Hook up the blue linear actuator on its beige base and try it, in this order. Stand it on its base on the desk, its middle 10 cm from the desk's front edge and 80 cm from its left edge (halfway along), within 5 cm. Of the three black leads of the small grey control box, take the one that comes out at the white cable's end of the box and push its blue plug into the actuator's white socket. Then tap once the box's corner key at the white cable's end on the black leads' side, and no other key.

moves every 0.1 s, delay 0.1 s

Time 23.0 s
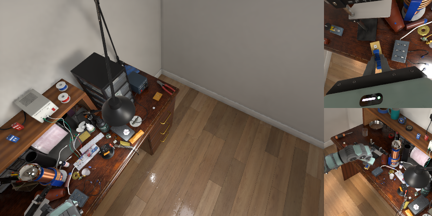C559 R389725229463592487499513599018e453661198

R518499546507469500500e507508560
R518500547507469499500
R519499552505470499500
R519500555504471499500e508495570
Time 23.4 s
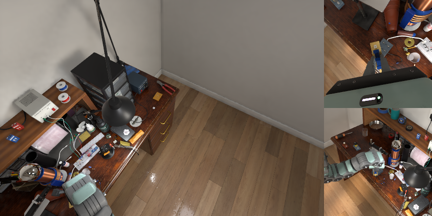C559 R397726249469593481454503589018e456665223

R519499559504473499500e514490578
R519500558502476499500e516483578
R516503552501482499500e512479564
R512507542502486500500e503482544
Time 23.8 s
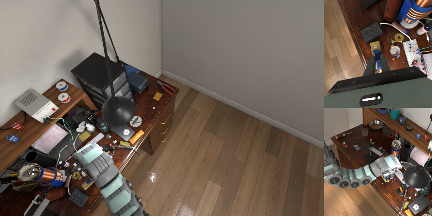C559 R405726274480595474422501563018e460661257

R506512525502492500500e498491521
R502514508
R498510499
R499505498501500500500
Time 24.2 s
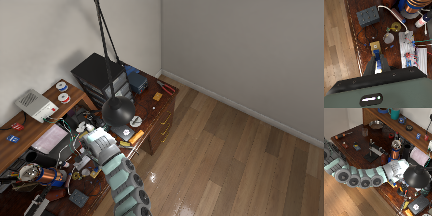C559 R408731286484595473414501552018e459656269

hold
hold
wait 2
R500500499
hold
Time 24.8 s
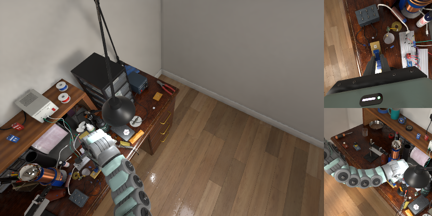C559 R408732286484595473414500552018e459657268

hold
hold
R498504498
R497508496
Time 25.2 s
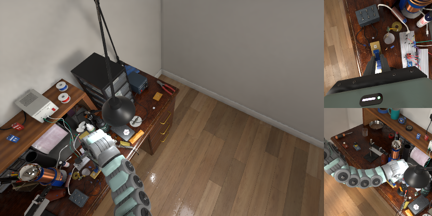C559 R408732286484595473414500552018e459657268

R496512494
R496514494
R497512496
R499508499501500500514
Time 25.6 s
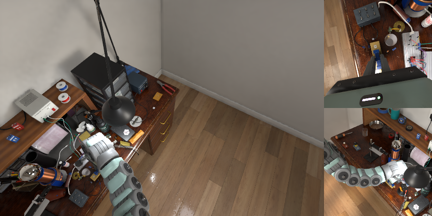C559 R406738283484595473414501552018e458659267

R500505500501500500513
hold
R500501500500500500500
hold
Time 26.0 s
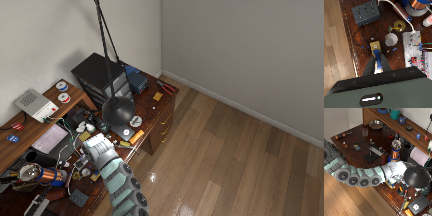C559 R406739283484595474414500552026e457659266

hold
hold
hold
R500493500
R499486498500500500508
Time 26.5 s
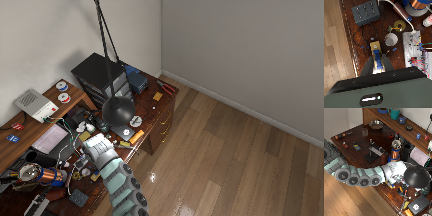C559 R406739283484595474414500552031e457660266

R492483489503500498500
R484485479507500496500
R478492469509500494500
R478499467510500493500
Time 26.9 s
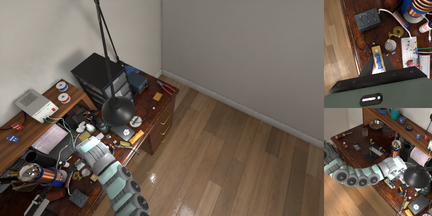C559 R403733279487597479414499552038e456659261

R481501474508500495500
R489501484505500497500
R496501494502500498500
hold
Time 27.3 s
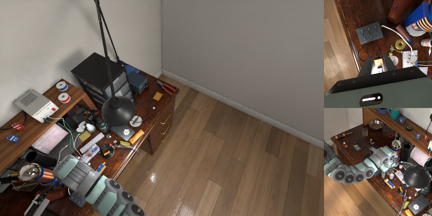C559 R396733268494599491415500552039e449660250

hold
R500500499
hold
hold
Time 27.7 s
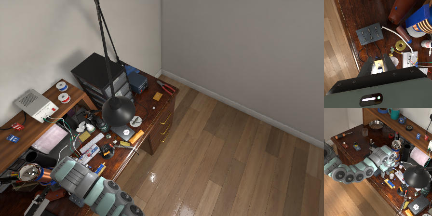C559 R395733267495599491414500552039e448660249

R500502500502500499496
R499505500504500498500
R499510499505500497500
R500514500506500496500
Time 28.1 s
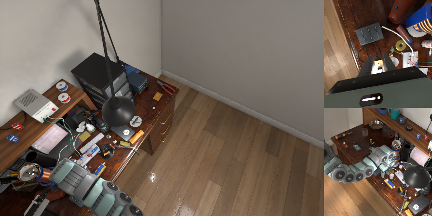C559 R395734267496600494414500552039e447660248

R500516500505500497500
R500516500
R500513501
R500509500
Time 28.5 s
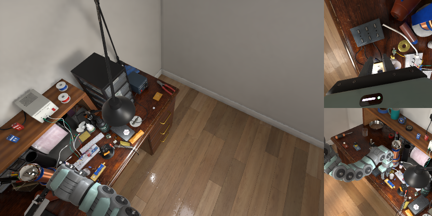C559 R395741267500600500414501552035e445662245

R500505500
hold
hold
R500500500500500500479
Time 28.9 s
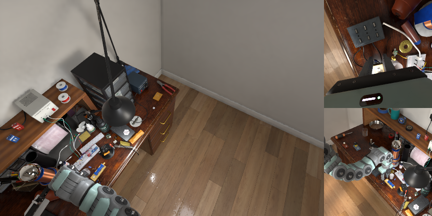C559 R395743267500600500414500552035e445663245

hold
hold
hold
hold
hold
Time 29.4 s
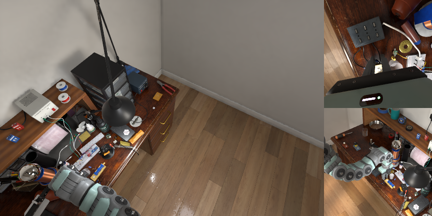C559 R395743267500600500414500552016e445663245

R501500500
R501500499
R502500498
R503500498
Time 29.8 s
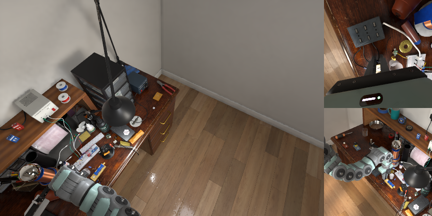C559 R395743267500600500414500552014e445663245

R504500498
R503501498
R502501499
R501500500500500500486
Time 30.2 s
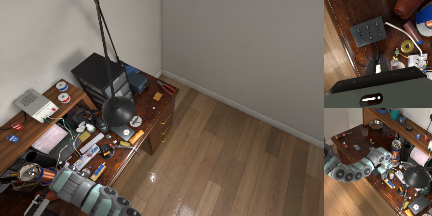C559 R396743266500600500414500552014e446664244

R501500500
hold
hold
hold
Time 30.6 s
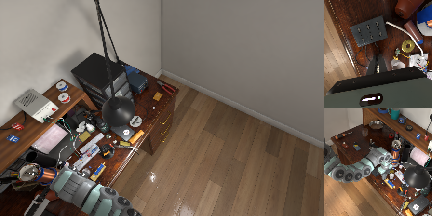C559 R397743266500600500414500552005e447664244

hold
hold
hold
R500495500
R501490501499499501500
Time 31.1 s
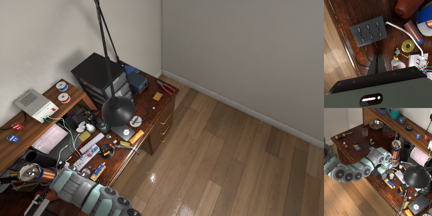C559 R397743266500600500414500552004e447664244

R504488508497499502500
R506488516496500502500
R506493516
R505499510498500501500
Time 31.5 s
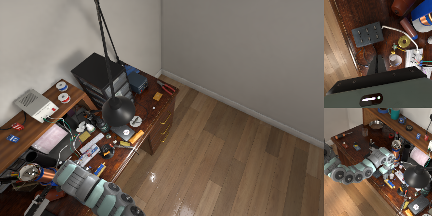C559 R398738270497600496414500551004e449662248

R503501504
hold
hold
hold
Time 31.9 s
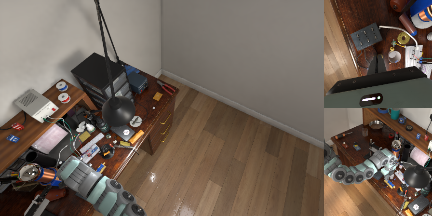C559 R399738272497600495414500551004e450662250

hold
R499501500
R499502500501500499500
R499502500
R500502500
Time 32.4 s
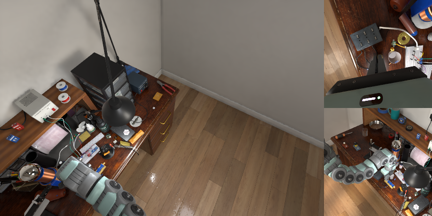C559 R399739272498600496414500551004e449662250

R500502500
R500502500
R500503500
R500503500
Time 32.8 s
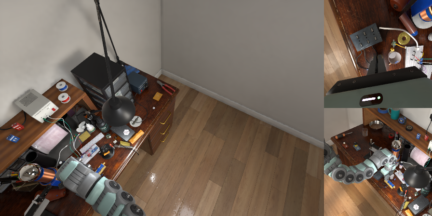C559 R399739272498600496414500551004e449662250

R500503500
R500500500
hold
hold
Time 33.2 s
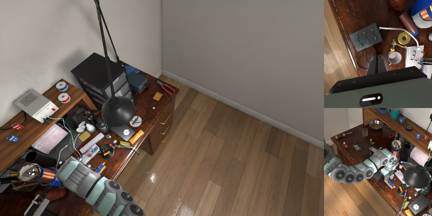C559 R399740272498600496414500551004e449662250

hold
hold
hold
R500499499
R500498499
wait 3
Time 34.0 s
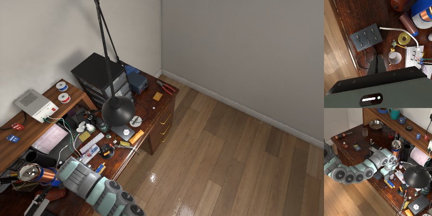C559 R399739272498600496414500551004e449662250

hold
hold
R500499501
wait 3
R500501501
R500502501500500500515
hold
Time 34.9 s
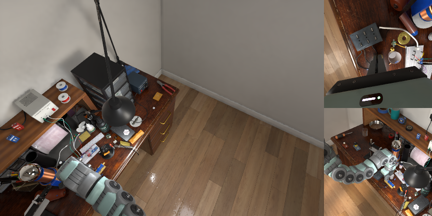C559 R399739272498600496414500551004e449662250

hold
hold
hold
hold
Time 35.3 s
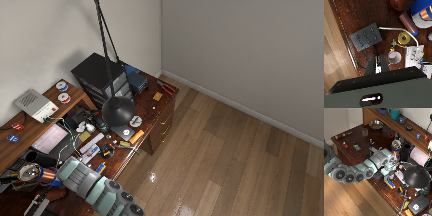C559 R399740272498600496414500551019e449662250

R500499500
R500495500
R500488500
R500477500
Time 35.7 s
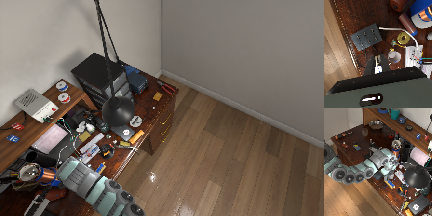C559 R399738272498600496414500551019e449662250

R500471499498502501481
R497478495494509507500
R493489491490517512500
R493497487488520514500
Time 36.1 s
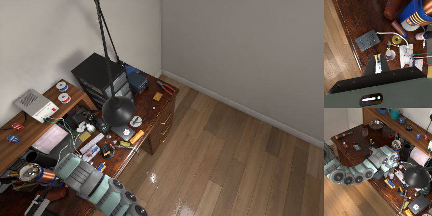C559 R398728271489599492419496559013e452659251

R490497488488520515500
R490497490489520516500
R489497490489521517500
R491499489488521516500
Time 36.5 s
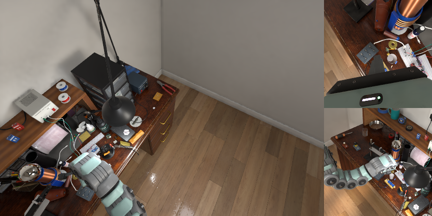C559 R394726266464592482442493581000e461665246

R490498491489520516500
R492498492491517514500
R494498493492514511500
R496498496494510508500
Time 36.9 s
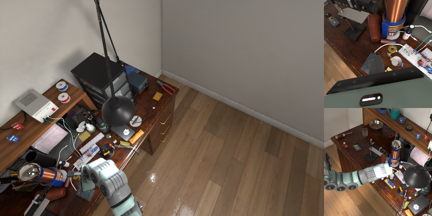C560 R390725262441579482468498595000e469671235

R498499497497506505500
R499500499499503502500
R499499501500501501500
hold
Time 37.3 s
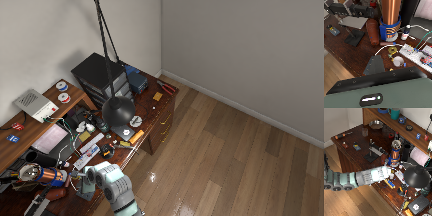C559 R389725261435574483476501597000e471673230

R500500500
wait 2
R498504498
R496509496
R495516494
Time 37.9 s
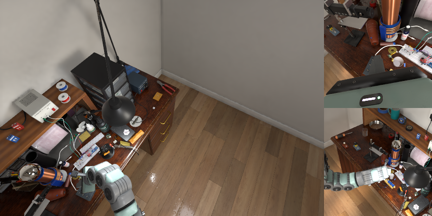C559 R389725261435574484476500597000e471673230

R495521493
R496518496
R499511499501501499500
R501506499
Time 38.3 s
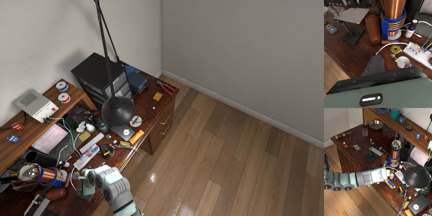C559 R387733259435574483475500597000e470675229

hold
hold
hold
hold
R500502500
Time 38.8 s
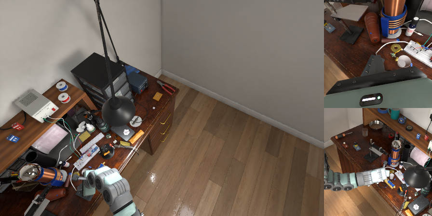C559 R387734259435575484476500597000e470675228

R500503500
R500502501
R500502501
hold
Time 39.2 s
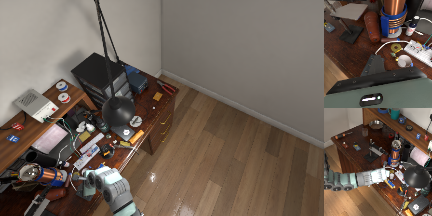C559 R387735259435575484476500597000e470675229

R500502500
R500502500
R500500500
hold
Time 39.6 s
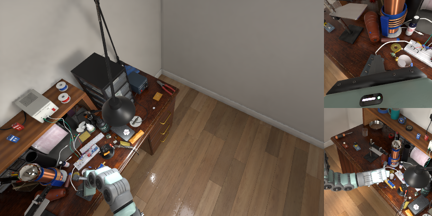C559 R387736259435575484476500597000e470676229

hold
hold
hold
hold
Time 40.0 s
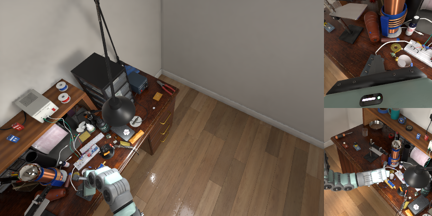C559 R387736259435575484476500597000e470676229

R500495500
R500490500
R500487500
R499486499
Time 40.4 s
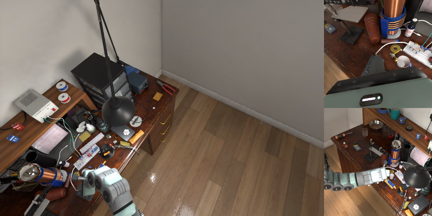C559 R387733259435575484476500597000e470675228

R499490500
hold
hold
hold
